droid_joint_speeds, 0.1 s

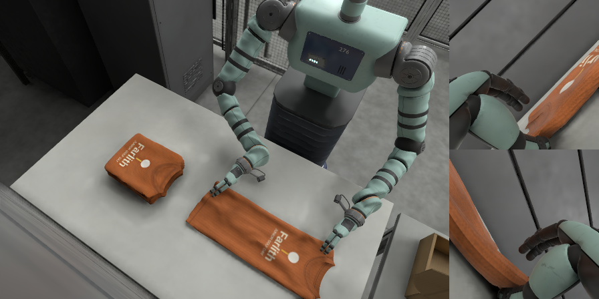R joints 43 24 -68 81 -11 -98 117, 568 -135 31, 63 -41 -65, 72 0 70, 48, tips 12 10 104, 18 71 105, 3 71 105. L joints 7 28 -12 93 13 -8 20, 544 268 31, 69 -15 -71, -70 14 -70, 47, tips 13 -11 104, 18 -71 106, 3 -71 105. Torso joints 291. Base. Camera 948 108 1028, -46 -27 -85, -52 85 2

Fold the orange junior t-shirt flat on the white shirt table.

[0.01, 0.01, 0.01, 0.00, 0.01, 0.01, -0.02, 0.31, 0.000, 0.000, 0.000, 0.000, 0.000, 0.000, 0.000, 0.000, 0.000, 0.02, 0.01, 0.00, -0.01, 0.01, -0.01, 0.01, 0.27, 0.000, 0.000, 0.000, 0.000, 0.000, 0.000, 0.000, 0.000, 0.000, 0.000, 0.000, 0.000, 0.00]
